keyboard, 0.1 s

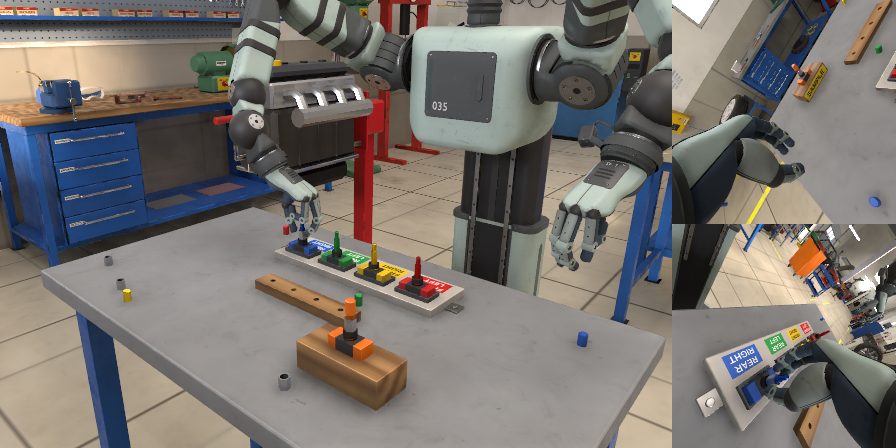R -65 348 951, 0 100 0, 90 0 -43, 18, tips 12 24 104, 20 55 105, 5 55 105, -8 33 55. L 287 258 603, 0 100 1, 84 -1 54, 22, tips 12 -22 105, 20 -56 105, 5 -56 105, -9 -34 55. Base. Camera 411, 0 34 94, 100 0 0

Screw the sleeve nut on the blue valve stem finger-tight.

R> r1 s1 q9 L> x1
